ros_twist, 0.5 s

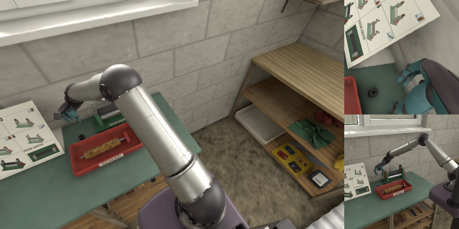R 677 310 147, 0 -1 -100, 73 69 0, 38, tips 15 20 125, 24 73 125, 6 74 126, -10 40 66, -21 39 60. Base. Camera 10 119 803, 55 -30 -78, -47 -88 0

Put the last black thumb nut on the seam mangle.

twist: {linear: {x: -0.006, y: 0.024, z: -0.115}, angular: {x: 0.00, y: 0.00, z: 0.05}}
gripper: {position: 0.039}
thumb: {thumb_x: 0.000, thumb_y: 0.000, thumb_z: 0.000}
index: {index_x: 0.000, index_y: 0.000, index_z: 0.000}
middle: {middle_x: 0.000, middle_y: 0.000, middle_z: 0.000}
ring: {ring_x: 0.000, ring_y: 0.000, ring_z: 0.000}
little: {little_x: 0.000, little_y: 0.000, little_z: 0.000}
cmd_vel: {linear: {x: 0.000, y: 0.000}, angular: {z: 0.000}}
